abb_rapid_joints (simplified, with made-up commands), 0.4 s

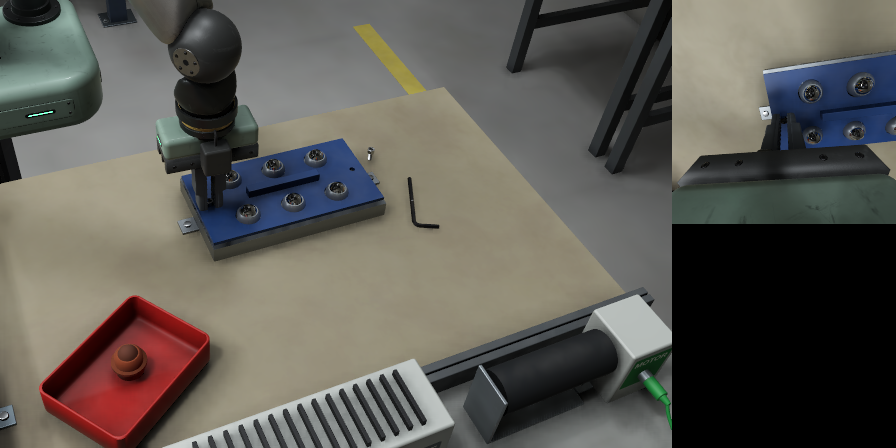R joints -25 30 10 106 -7 45 41, 460 272 44, 0 0 -100, 5 100 0, 9. Torso joints 482. Camera 1154 51 751, -60 36 -71, 42 90 9
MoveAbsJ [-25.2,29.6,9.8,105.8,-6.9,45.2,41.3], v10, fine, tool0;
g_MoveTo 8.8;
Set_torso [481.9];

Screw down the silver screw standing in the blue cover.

MoveAbsJ [-34.6,29.1,-2.1,106.1,1.4,44.8,86.1], v150, fine, tool0;
g_MoveTo 0.0;
